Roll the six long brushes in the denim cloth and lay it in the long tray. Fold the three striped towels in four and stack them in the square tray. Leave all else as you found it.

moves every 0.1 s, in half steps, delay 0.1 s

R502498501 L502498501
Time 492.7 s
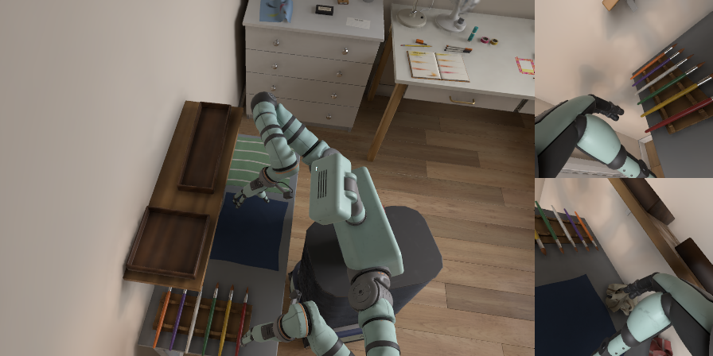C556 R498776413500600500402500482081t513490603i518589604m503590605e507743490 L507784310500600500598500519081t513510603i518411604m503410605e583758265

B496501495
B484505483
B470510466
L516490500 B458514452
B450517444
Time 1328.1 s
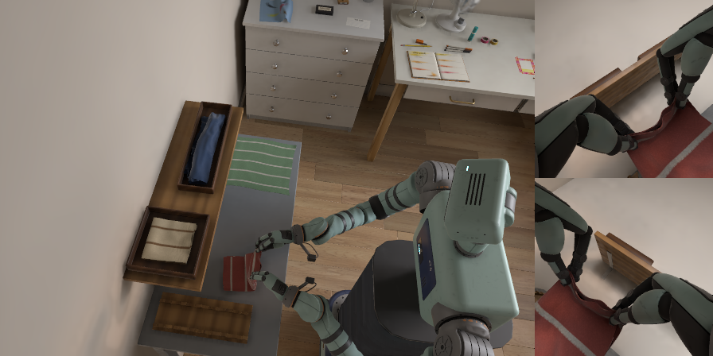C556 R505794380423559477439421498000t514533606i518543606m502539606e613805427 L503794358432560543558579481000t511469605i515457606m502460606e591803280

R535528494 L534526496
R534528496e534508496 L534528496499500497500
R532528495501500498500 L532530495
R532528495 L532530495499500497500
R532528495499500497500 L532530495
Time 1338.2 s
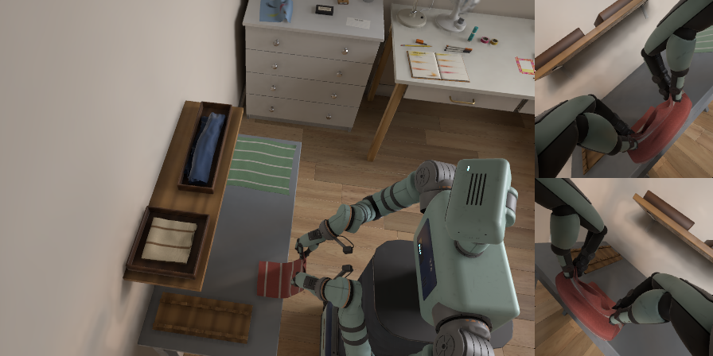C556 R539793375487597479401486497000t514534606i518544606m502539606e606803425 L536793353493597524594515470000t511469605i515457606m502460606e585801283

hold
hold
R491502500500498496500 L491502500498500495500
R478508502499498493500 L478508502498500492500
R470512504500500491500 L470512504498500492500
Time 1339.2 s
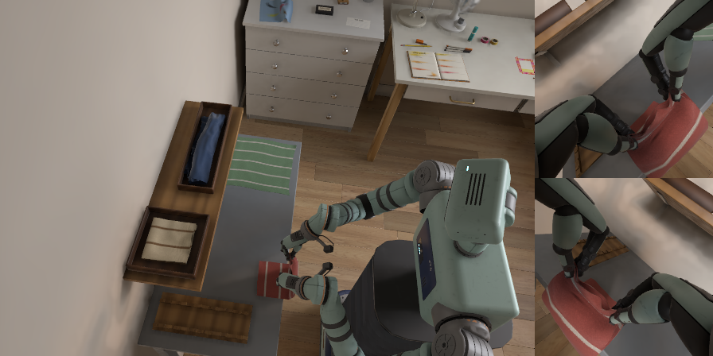C556 R528798376499598478400498495000t514534606i518544606m502539606e599800425 L525799354505598521596502471000t511469605i515457606m502460606e579798286

R469520503499498490500 L470518501499498490500
R469522503499498490500 L470522501499498490500
R471524502499498490500 L472524501499498490500
R474524502499500490500 L477526501499498490500
R476526503501500489500 L478526502499498490500
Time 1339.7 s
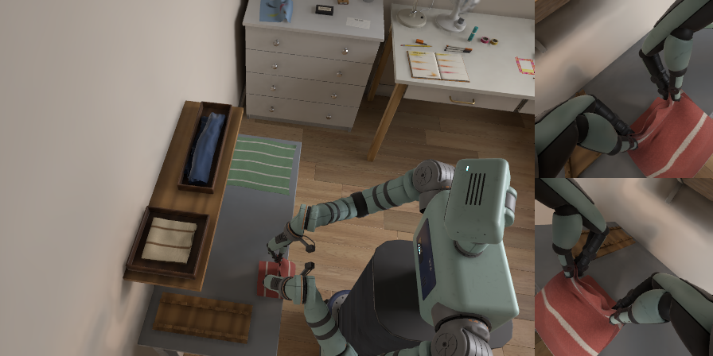C556 R519805377510597477401509493000t514534606i518544606m502539606e593797425 L517805355515597520596491473000t511469605i515457606m502460606e575795288

R478530502500498491500 L479528500500498491500
R483532502498498492500 L482532499500498491500
R486532501498500492500 L487532499500498491500
R490530501499500493500 L491530500501498494500
R495524502500498496500 L493524501500498496500
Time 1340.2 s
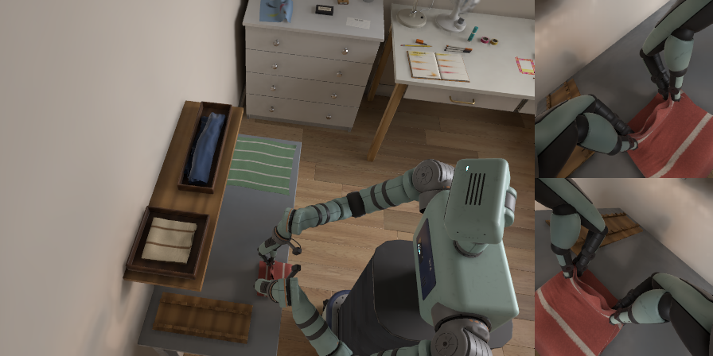C556 R514815377519595476402518492000t514534606i518544606m502539606e589795424 L512815355523595520595482474000t511469605i515457606m502460606e573794289

R497512501 L498512499
hold
hold
hold
R497496501 L495496502
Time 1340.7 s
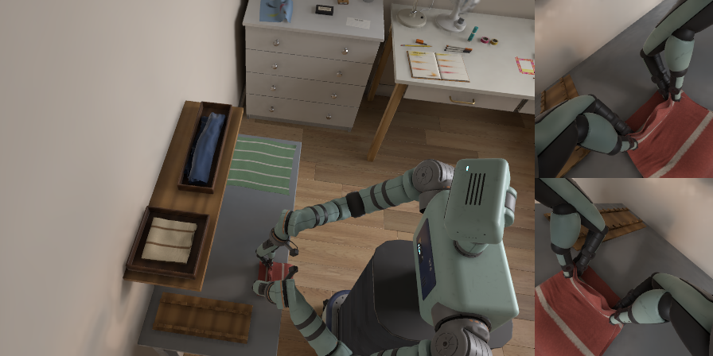C556 R513817377521595476402519491000t514534606i518544606m502539606e589794423 L511817355524595520595481475000t511469605i515457606m502460606e573794290

R490496501 L489496503
L493496501
R497496501 L498498499
hold
hold
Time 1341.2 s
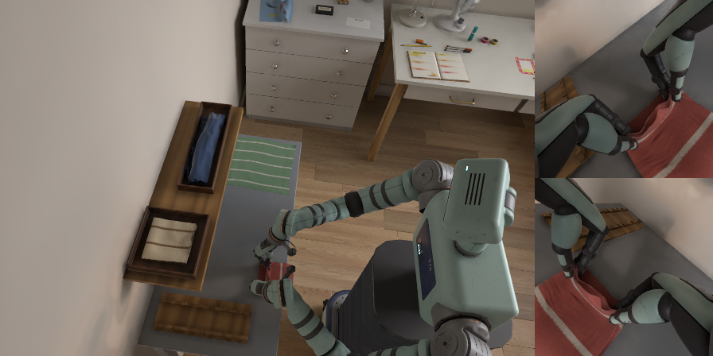C556 R511817377521595476402519491000t514534606i518544606m502539606e588794423 L509817355525595520595481475000t511469605i515457606m502460606e572793290

hold
hold
R503498499498500499500t501520493i498486495m502495497 Lt503481493i501512495m502505497
Rt500507497i499497498m501504498 Lt502493497i502502499m501497499
Rt499492498i500509499m501515499 Lt502506499i502489501m501486500
Rt499487498i500513499m501515500 Lt501511499i502487500m501484500
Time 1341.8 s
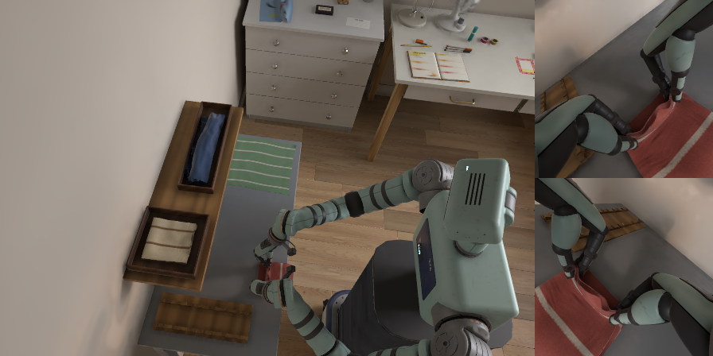C556 R511817377521595476402519491000t513533606i517544606m503542606e588794423 L510817355524595520595481475000t512468605i516456606m502458606e572793290

Rt499486498i500515498m501516500 Lt501513499i501485498m501485499
Rt500490499i500511499m501509500 Lt500508500i501491499
Rt500496500i500504500m500504500 Li500497500m500497500
hold
hold
R500496500t500501500
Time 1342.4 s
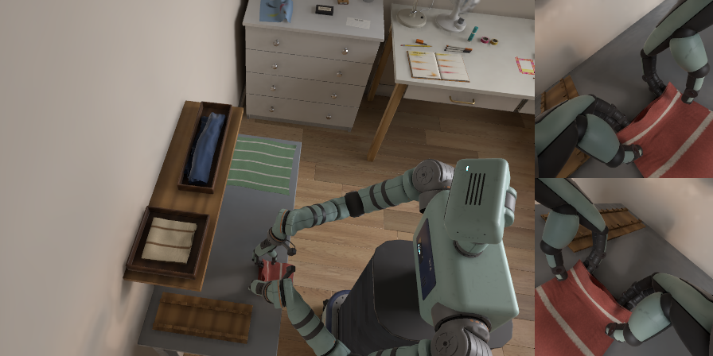C556 R511817377521595476402519491026t513520604i518558605m503558606e588794423 L510817355524595520595481475025t513480604i518442606m503442605e572793290

R497496501 L497496501
R495498502 L495496502
R492498502 L493496501
R490496501 L488496500
R487496502 L486498501
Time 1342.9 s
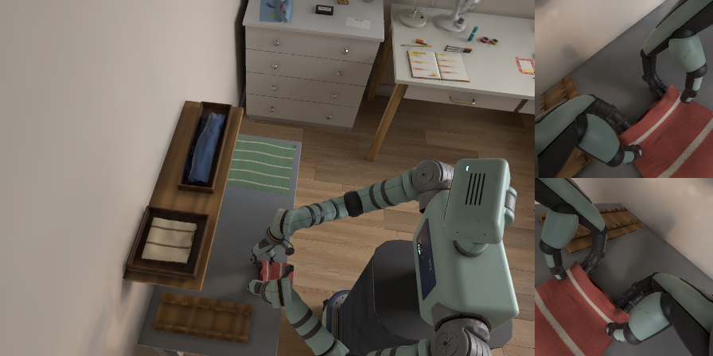C556 R510817378521595476402519491025t513521604i518558605m503558606e587793423 L508817356525595520595481475025t513480604i518442606m503442606e571792291

R483496502 L485498503
R480496503 L482496504
R480498503 L480496503
R480496503 L478496502
R480494503 L478494502
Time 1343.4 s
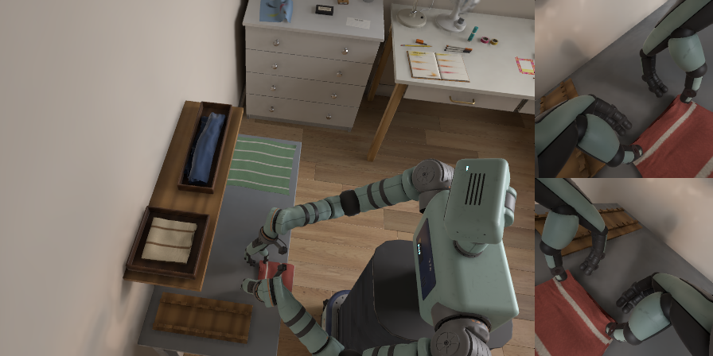C556 R504817378521595476402519491025t513521604i518558605m503558606e583790422 L502818356525595520595481475025t513480604i518442606m503442606e568789293

R480492503 L480492503
R483492502 L483490502
R486484501 L486484501
R490476501 L490478501
R494470503 L495468502
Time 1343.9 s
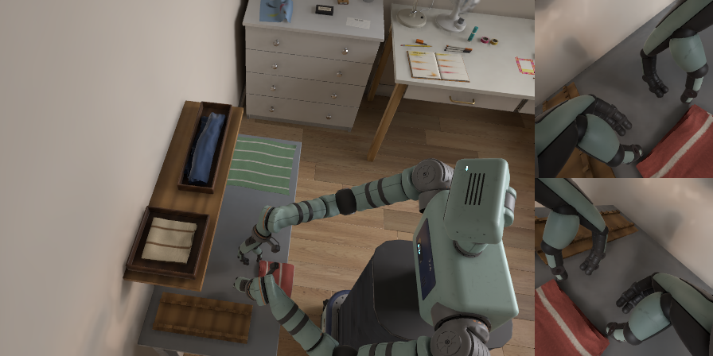C556 R499815379521595475402519491025t513521604i518558605m503558606e579786421 L497815357525595520595481475025t513480604i518442606m503442606e564786295

R496462503 L497462501
R502458501 L501458498
R505456498 L505456498
R506464497 L507464499
R505482498
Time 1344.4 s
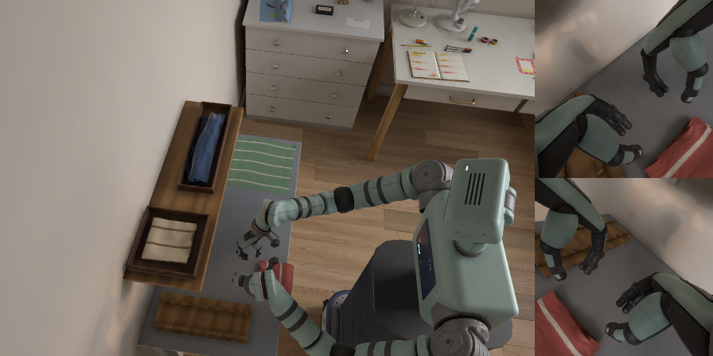C556 R498805379521595476402519491025t513521604i518558605m503558606e576783422 L496805357524595520595481475025t513480604i518442606m503442606e561783295

L503494499
hold
hold
R503496499 Le489490487
L502496501e478476470
Le473466462
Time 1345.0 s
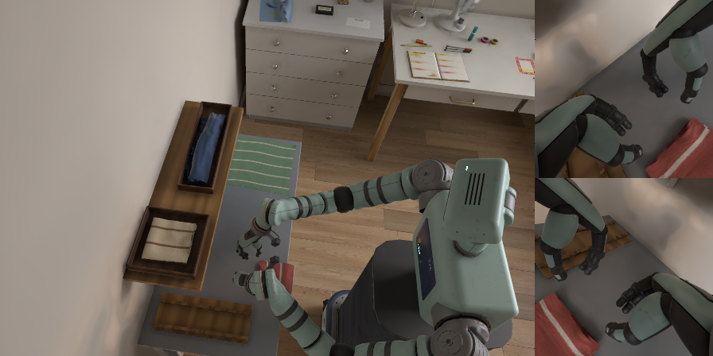C556 R498804379521595476402519491025t513521604i518558605m503558606e576783422 L497805357524595520595481475025t513480604i518442606m503442606e560782294

Le475462463
Re495490513
Re492482527 Le493488492
R503496502501500503500t500496500i500503500m500503499e492482530 L504496500t500502500i500497500m500497500
R511494501501502507500t500491500i500509500m500509499e503496524 L512496500502502505500t500507500i500492500m500492500
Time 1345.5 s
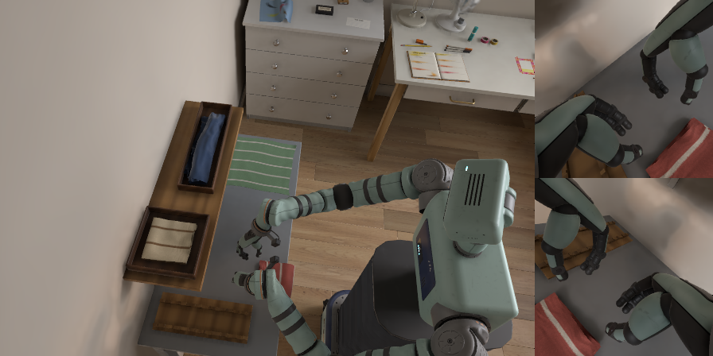C556 R498804379521595476402519491025t513521604i518558605m503558606e575781426 L497804357524595520595481475025t513480604i518442606m503442606e555775287

R522494498500502512500t500485500i500514500m500514500 L520496497504502514500t500513500i500487500m500487500
R532492495500502521500t500487500i500513500m500513500 L531494494504502523500t500514500i500487500m500487500
R542492494501502528500i500508500 L540490495505502528500t500510500
R547492494501502530500 L544490495507502529500
R546492496501504530500m500501500 L544492495506504531500
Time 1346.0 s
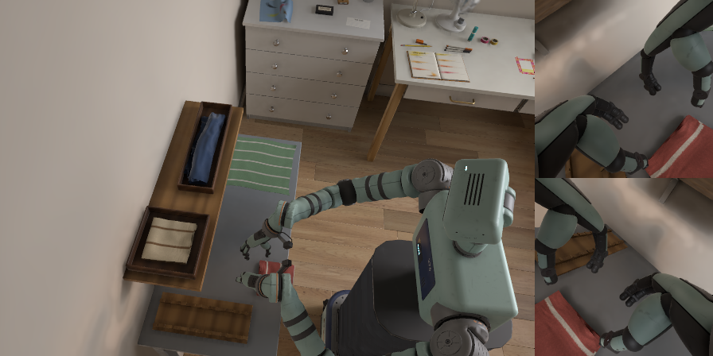C556 R504803378505597476400504493054t513507604i518573605m503573605e582787431 L502804357510597523596497473052t513493605i518428606m503428606e560781280

R544494495501504530500 L543494496504504530500
R544494495500502532500 L541496495504502530500
R545498493500502532500 L541498495506502531500
R544500495501502530500 L541500495509502530500
R542504494500502530500 L541504495509502530500
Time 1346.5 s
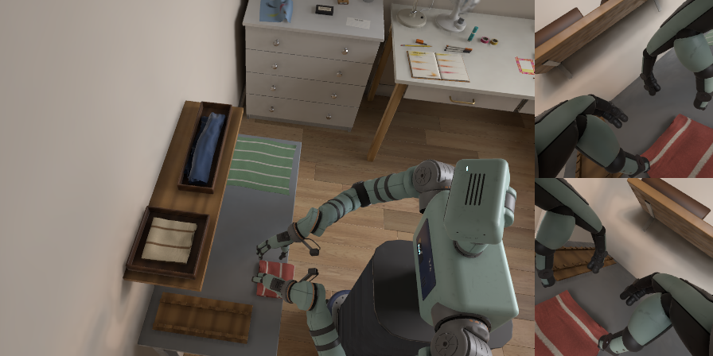C556 R515802377475594478404474496056t513505604i518573605m503574605e598797435 L512802355482594528592526471056t513495605i518427606m503427606e572790272

R540506495499500531500 L540506495509500530500
R539510496499500531500 L540508495510500531500
R539512496499500531500 L538512494510500531500
R539512496498500533500 L538512494509500530500
R537512495498500533500e568512501 L538512494509500530500e562520484
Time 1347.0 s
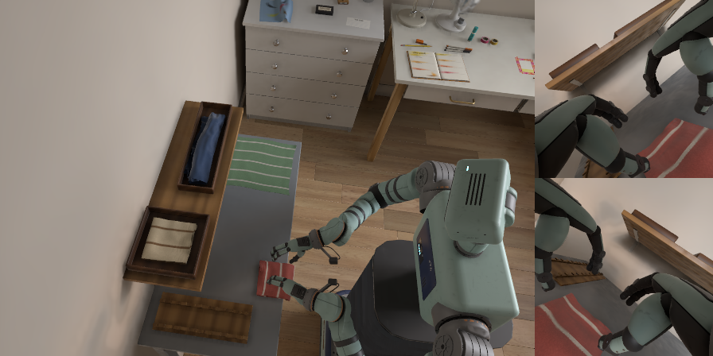C556 R525804376449583477415447497056t513505604i518574605m503574605e617803438 L522804354457583536581553475056t513495605i518427606m503427606e588798265

R535514494499500531500e567512494 L535514494510500531500e563518489
R532516495500502532500e571514480 L532520495510500531500e568520497
R529522498499502534500 L528522495509500533500e571520508
R527526497499500534500 L525528496509500533500e570520514
R523532496500500532500e560508453 L524532497510500531500e550512514
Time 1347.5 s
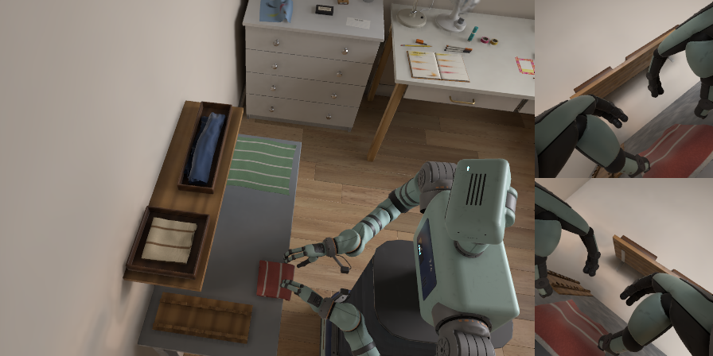C556 R533809375426563477435424499056t513505604i518574605m503574605e636807434 L531809353435563543562576480056t513495605i518427606m503427606e607803264

R519538495500500530500e521502487 L521536500509500530500
R516538493499500527500e486496517 L515536502508500527500
R512534495500498525500e470496525 L511536501506500522500
R505528498500498516500 L506530501504500514500
R500522500 L502524501
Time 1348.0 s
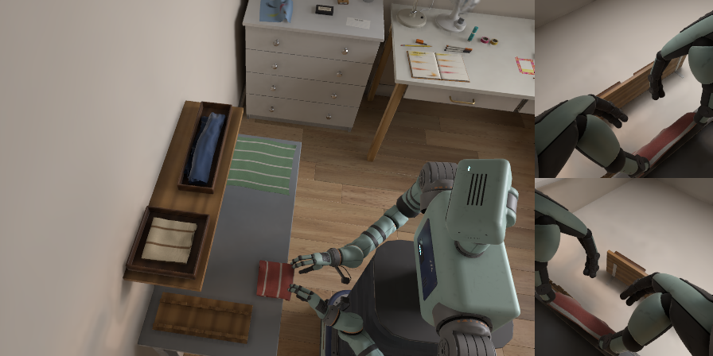C556 R538819373412542476457410498056t513505604i518574605m503574605e641807432 L535819353422542547541590487056t513495605i518427606m503427606e613805266

R500512500 L500510500
hold
hold
hold
R499496502 L498498499
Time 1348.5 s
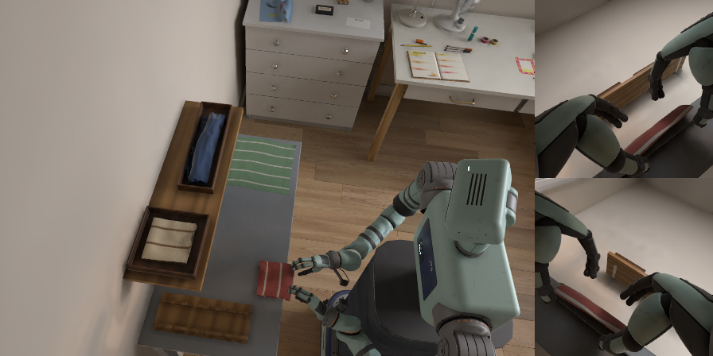C556 R538822373411540476459409498056t513505604i518574605m503574605e638807432 L535822353421540547539591488056t513495605i518427606m503427606e611805267

R495498502 L495500502
R490498501 L492502502
R490498501 L490502501
R492498502 L491500500
R492498502 L491500500
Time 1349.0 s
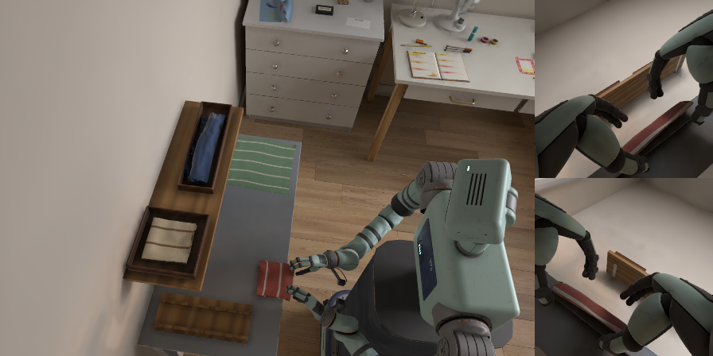C556 R535822374411540476459409498056t513505604i518574605m503574605e637807432 L533823353421540547539591488056t513495605i518427606m503427606e610805268

R490498501 L490500501
R490496501 L490498501
R490496501 L492496502
R491498500 L492496502
R491498500 L490498501
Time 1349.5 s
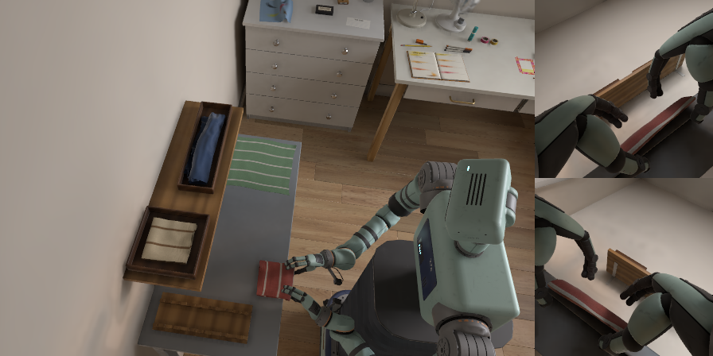C556 R532822374411540476459409498056t513505604i518574605m503574605e634807432 L530824354421540547539591488056t513495605i518427606m503427606e608805269

R490496501 L490498501
R490496501 L490496501
R490496501 L490496501
R492494502 L493496501
R495492502 L495492502
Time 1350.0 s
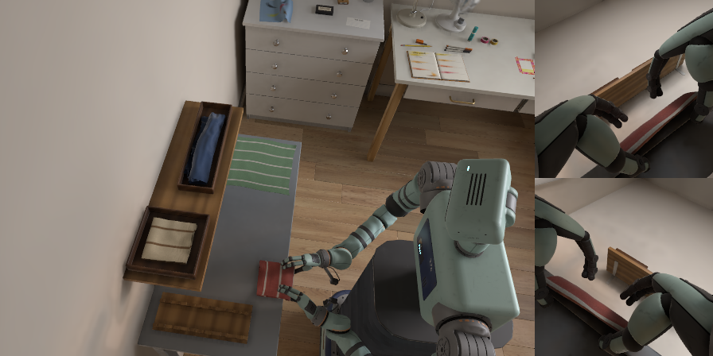C556 R529822374411540476459409498056t513505604i518574605m503574605e632807431 L527824354421540547539591488056t513495605i518427606m503427606e605805270

R496490500 L495488502
R496490500 L496488500
R500488500 L498486499
R502488501 L502486501
R502488501 L503486499
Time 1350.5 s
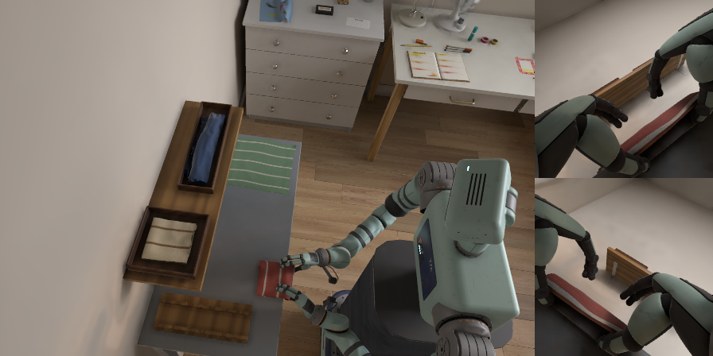C556 R528820374411540476459409498056t513505604i518574605m503574605e631807431 L525821354421540547539591488056t513495605i518427606m503427606e605805270

R502488501 L503486499
R503486499 L502486501
R501486498 L500486500
R500488500 L501486498
R500488500 L503486499
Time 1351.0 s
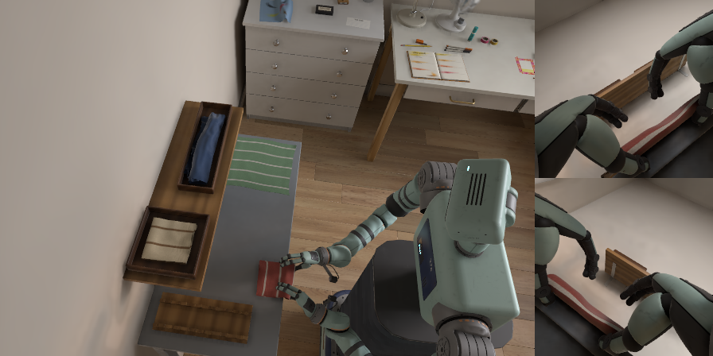C556 R528818375411540476459409498056t513505604i518574605m503574605e632807431 L525818354421540547539591488056t513495605i518427606m503427606e605805269

R503488499 L502486501
R503486499 L502486501
R499486502 L500486500
R496488500 L496486500
R496488500 L495488502
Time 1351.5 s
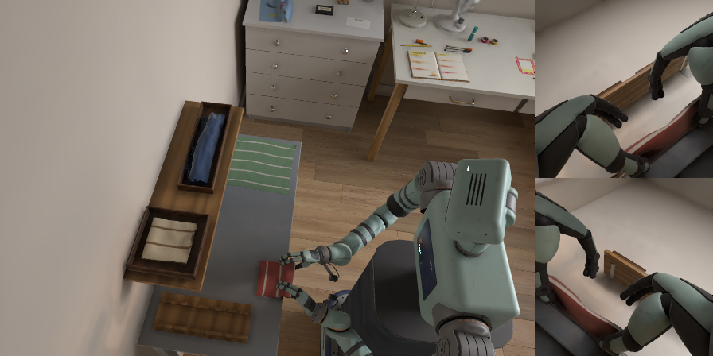C556 R528815375411540476459409498056t513505604i518574605m503574605e632807431 L525815354421540547539591488056t513495605i518427606m503427606e606805269

R496490500 L496490500
R497494501 Lt500497500
hold
L502496501
hold
Rt500506500i500494500m500495500 Lt500494500i500504500m500505500
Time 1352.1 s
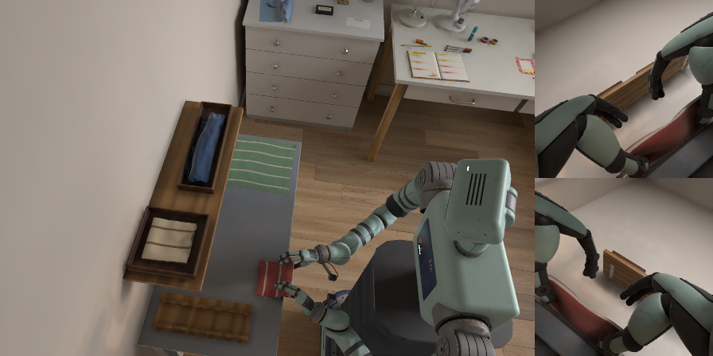C556 R527814375411540476459409498056t513505604i518574605m503574605e632807431 L524814355421540547539591488056t513495604i518427606m503427606e605805269

L503498499
Rt500506500m500495500 Lm500505500
Rt500505500i500495500m500495500 Lt500495500i500504500m500506500
Rt500504500i500495500m500495500 Li500504500m500505500
Rt500504500i500495500m500495500 Lt500496500i500505500m500506500
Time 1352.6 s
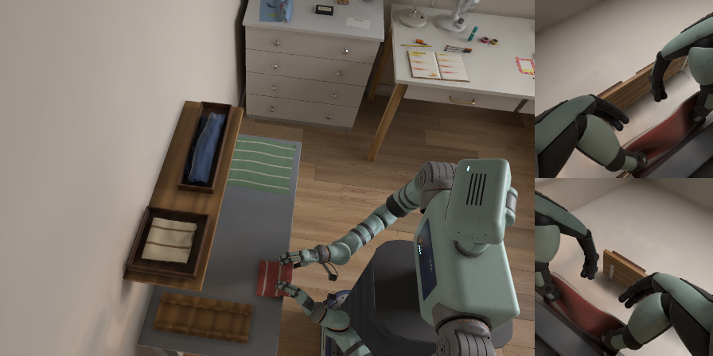C556 R527814375411540476459409498043t513511604i518566605m503567605e632807431 L524814355421540547539591488043t513489604i518432606m503434606e605805269

Rt500504500i500495500m500495500 Lt500496500i500505500m500506500
Rt500504500i500495500m500495500 Lt500496500i500506500m500506500
Rt500504500i500495500m500495500 Lt500496500i500506500m500506500
Rt500504500i500495500m500495500 Lt499496500i500506500m500506500
Rt500504500i500495500m500495500 Lt499496500i500507500m500506500
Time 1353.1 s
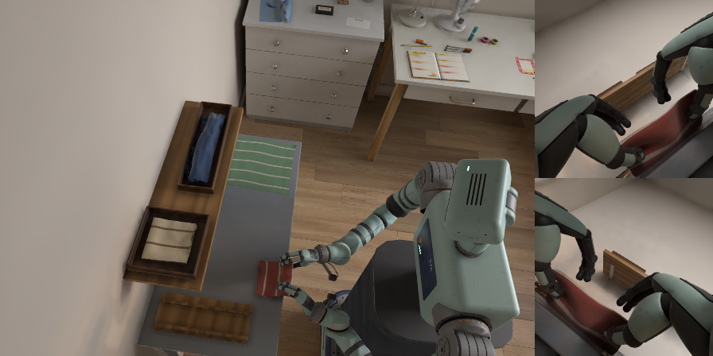C556 R527814375411540476459409498030t513517604i518559605m503560605e632807431 L524814355421540547539591488030t513483604i518440606m503442606e605805269

Rt500504500i500496500m500495500 Lt500496500i500506500m500506500
Rt500504500i500495500m500495500 Lt500496500i500507500m500506500
Rt500504500i500495500m500495500 Lt500495500i500507500m500506500
Rt500504500i500495500m500495500 Lt500495500i500507500m500506500
Rt500504500i500495500m500495500 Lt500495500i500507499m500506499
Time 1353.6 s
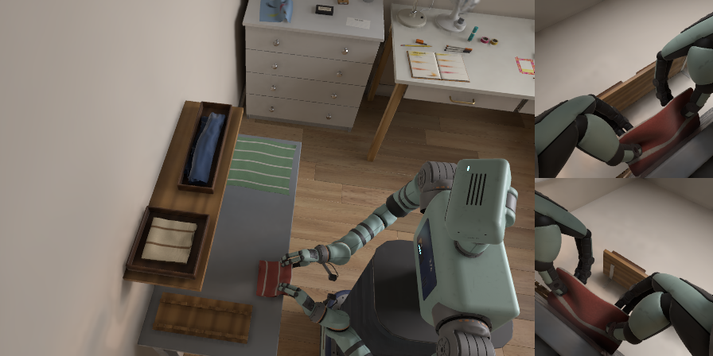C556 R527814375411540476459409498018t513522604i518552605m503552605e632807431 L524814355421540547539591488015t513478605i518450606m503451606e605805269

Rt500504500i500495500m500495500 Lt500495500i500507499m500506499
Rt500505500i500495500m500495500 Lt500495500i500506500m500506500
Rt500505500i500495500m500495500 Lt500495500i500505500m500505500
Rt500505500i500495500m500495500 Lt500494500i500505499m500505500
Rt500505500i500494499m500495500 L502498501t500494500
